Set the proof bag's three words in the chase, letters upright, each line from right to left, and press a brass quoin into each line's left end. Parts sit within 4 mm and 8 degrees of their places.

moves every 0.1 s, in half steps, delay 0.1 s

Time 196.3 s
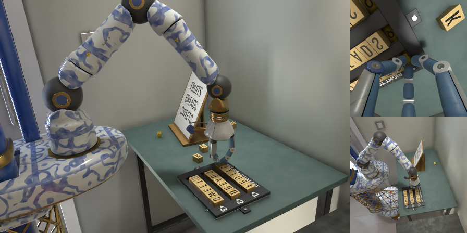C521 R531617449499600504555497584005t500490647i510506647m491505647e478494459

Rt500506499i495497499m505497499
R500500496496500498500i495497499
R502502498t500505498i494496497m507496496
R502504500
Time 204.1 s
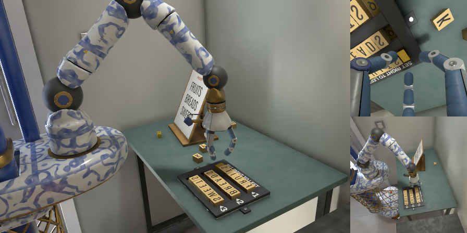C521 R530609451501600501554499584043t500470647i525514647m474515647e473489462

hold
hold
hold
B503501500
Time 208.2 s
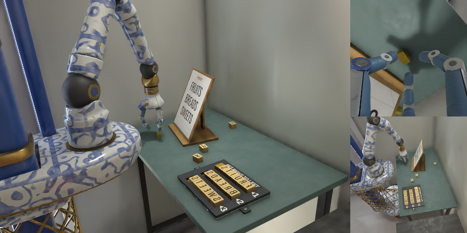C521 R473614524500600500443500582043t500470647i525514647m474515647e451480493

R500518500
R500526500
R500530500
R500528500
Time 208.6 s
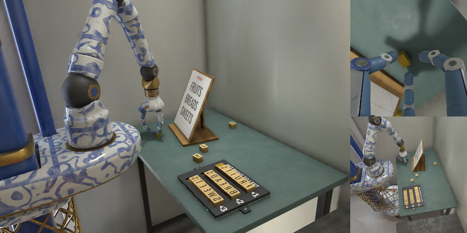C521 R473619524500600500443500582043t500470647i525514647m474515647e453483497

R500520500
R500510500
hold
hold
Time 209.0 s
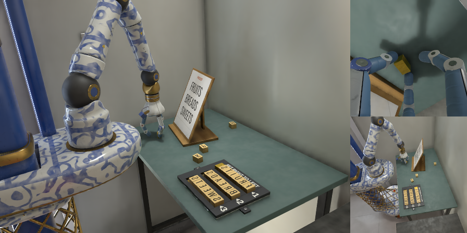C521 R473622524500600500443500582043t500470647i525514647m474515647e454485499

Rt500503500i497499500m503498500
Rt500505500i496498500m505497500
Rt500505500i496497500
Rt500505500i496497500m505497500
Rt500501500i496497500m501499500
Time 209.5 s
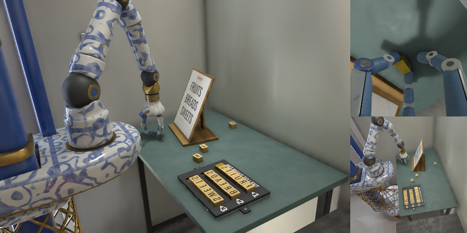C521 R473622524500600500443500582034t500475647i521512647m478513647e454485499

Rt500502499i498499499m504497498
Rt500505498i495498498m507495497
Rm506495497
R500498500t500506498
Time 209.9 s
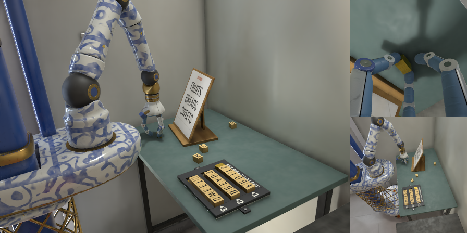C521 R473622524500600500443500582029t500476647i517510645m481513647e454485499

R500490500i498499499m505494498
R500482500
R500470498500502500500
R502460494
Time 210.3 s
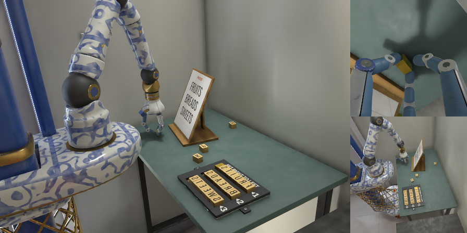C521 R473620524500600500444500583027t500476647i515509644m481513647e454483497

R509454484500506500500
R517456469500514500500
R533464443498524502500m504493497
R548472420496534504500
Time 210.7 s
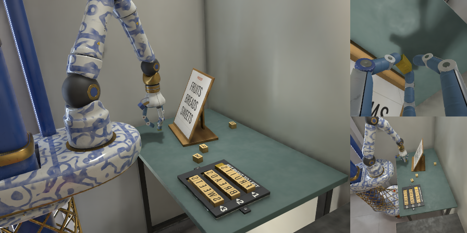C521 R477610517499600500452500588027t500476647i515509644m481513647e451476487

R557480403496540504500
R561486395496544504500
R561490391496546504500e522496467
R563494389494548504500
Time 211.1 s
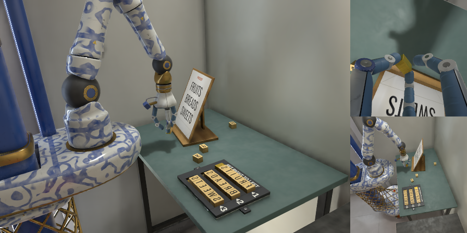C521 R488607499496600499478501598027t500476647i515509644m481513647e454474479

R563498389494548504500
R565502389494546504500
R565504389492546504500
R563508391492546502500m503493498
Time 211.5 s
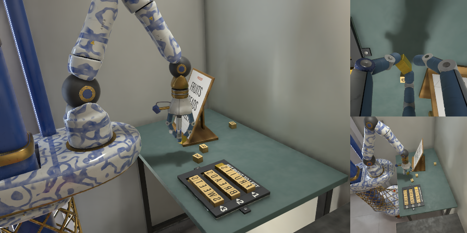C521 R501606475492600497513504599027t500476647i515509644m481513647e461475473

R563512393492546502500
R561514397492542502500e558532491
R550514414492536502500
R537514436494528500500
